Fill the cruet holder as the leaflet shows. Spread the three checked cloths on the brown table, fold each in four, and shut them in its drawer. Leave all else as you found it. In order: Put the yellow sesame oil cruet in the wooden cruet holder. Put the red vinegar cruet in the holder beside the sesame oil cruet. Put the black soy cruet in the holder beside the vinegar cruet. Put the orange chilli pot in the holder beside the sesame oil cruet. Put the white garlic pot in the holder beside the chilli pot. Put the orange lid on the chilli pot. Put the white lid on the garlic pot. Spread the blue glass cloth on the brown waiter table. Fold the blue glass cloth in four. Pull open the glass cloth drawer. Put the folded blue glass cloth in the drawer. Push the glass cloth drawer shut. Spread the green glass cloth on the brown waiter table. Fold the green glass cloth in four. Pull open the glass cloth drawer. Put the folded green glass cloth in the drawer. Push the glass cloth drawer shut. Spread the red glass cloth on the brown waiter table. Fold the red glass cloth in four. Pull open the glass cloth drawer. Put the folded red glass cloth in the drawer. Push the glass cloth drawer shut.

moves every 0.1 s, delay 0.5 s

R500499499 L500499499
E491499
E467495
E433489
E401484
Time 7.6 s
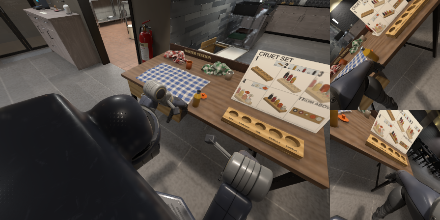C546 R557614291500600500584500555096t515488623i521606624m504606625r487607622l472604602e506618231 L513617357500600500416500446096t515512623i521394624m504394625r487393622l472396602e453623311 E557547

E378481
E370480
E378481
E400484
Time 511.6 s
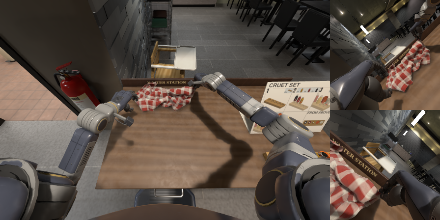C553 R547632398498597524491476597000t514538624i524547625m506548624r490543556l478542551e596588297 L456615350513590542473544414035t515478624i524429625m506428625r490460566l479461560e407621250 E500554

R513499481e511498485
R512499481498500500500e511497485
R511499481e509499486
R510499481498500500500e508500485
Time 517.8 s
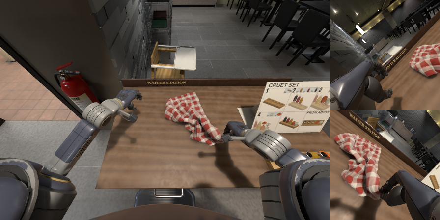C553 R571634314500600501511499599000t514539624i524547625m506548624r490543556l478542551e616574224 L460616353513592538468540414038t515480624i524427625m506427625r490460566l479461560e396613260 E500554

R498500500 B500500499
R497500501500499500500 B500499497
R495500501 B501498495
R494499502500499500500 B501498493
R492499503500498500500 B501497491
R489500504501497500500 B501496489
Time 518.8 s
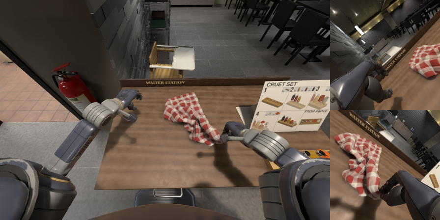C553 R569634314500600500510500600000t514539624i524547625m506548624r490543556l478542551e617574227 L460616353513592538468540414038t515480624i524427625m506427625r490460566l479461560e396613260 E500554

R483500506500497500500 B502494481
R481500506500496500500 B502494480
R480499505500495500500e499508526 B502493479
R479499505500496500500e499508526 B502493478
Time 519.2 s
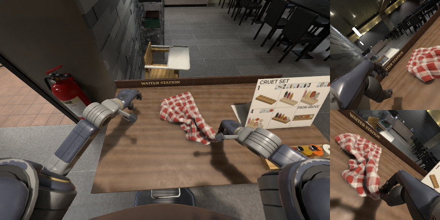C553 R563634316500600500505500600000t514539624i524547625m506548624r490543556l478542551e617578232 L460616353513592538468540414038t515480624i524427625m506427625r490460566l479461560e395613260 E500554

R478499505501496500500e496510526 B502493478
R478500505500495500500 B502493477
R477500505500495500500 B502492477
R477499505500495500500 B502492476
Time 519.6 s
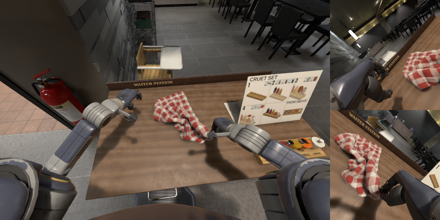C553 R556634319500600500500500600000t514539624i524547625m506548624r490543556l478542551e617583242 L460616353513592538468540414038t515480624i524427625m506427625r490460566l479461560e395613260 E500554

R477499504500495501500 B502492476
R477500503500496501500 B502493477
R478499503501496500500 B503493477
R478499503501495500500 B503493478
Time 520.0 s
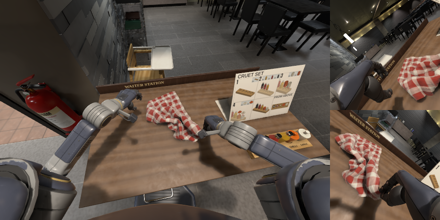C553 R548634321500600500494500600000t514539624i524547625m506548624r490543556l478542551e617587253 L460616353513592538468540414038t515480624i524427625m506427625r490460566l479461560e396613260 E500554

R478500503500495500500 B502493478
R480500502500496500500e489504523 B502493479
R481499500500497500500 B502493480
R482499500500496500500 B502494482
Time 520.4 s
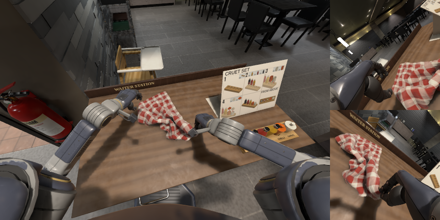C553 R536634324499600500486500599000t514539624i524547625m506548624r490543556l478542551e612591265 L460616353513592538468540414038t515480624i524427625m506427625r490460566l479461560e395613259 E500554

R483500500500496500500 B501495483
R484499500501497500500 B501495484
R485499500501498500500 B501495485
R488499500500498500500 B502496487
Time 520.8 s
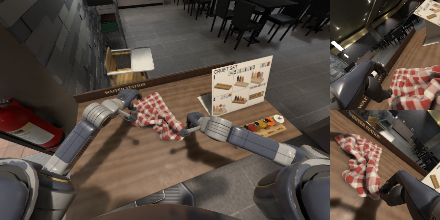C553 R527634325499600500479500598000t514539624i524547625m506548624r490543556l478542551e607594274 L460616353513592538468540414038t515480624i524427625m506427625r490460566l479461560e396613259 E500554

R490500500500498500500 B501497490
R491500499500498500500 B501497492
R493499499 B501498493
R496499499500499500500 B501499495
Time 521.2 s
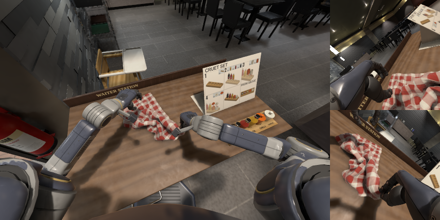C553 R519634326500600500474500596000t514539624i524547625m506548624r490543556l478542551e602596281 L460616353513592538468540414038t515480624i524427625m506427625r490460566l479461560e396613259 E500554

R498500499 B500499497
hold
hold
hold
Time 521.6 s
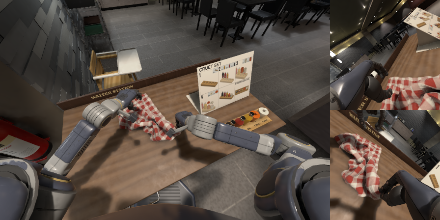C553 R515634326500600500471500596000t514539624i524547625m506548624r490543556l478542551e599597285 L460616353513592538468540414038t515480624i524427625m506427625r490460566l479461560e396613260 E500554

hold
L497502496501498500500t500499500
L495503493502495500500t501491499i499504500m500504499r500500499l500500499
L492505489504491500500t500497500i500503500m500503500r500501500l500499500
